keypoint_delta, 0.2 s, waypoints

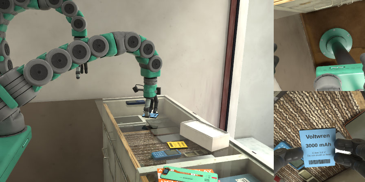R 66 381 1107, 2 100 2, 32 -3 95, 43, tips 0 -31 130, 12 28 131, -12 28 131. L -275 220 1273, 0 100 0, 1 0 -100, 126, tips 0 75 145, 12 -74 147, -12 -74 147. Camera 1361, 0 24 97, 100 -1 0

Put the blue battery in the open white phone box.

R542471435534499520502496497t500508498i500493498m500493498 L500500501
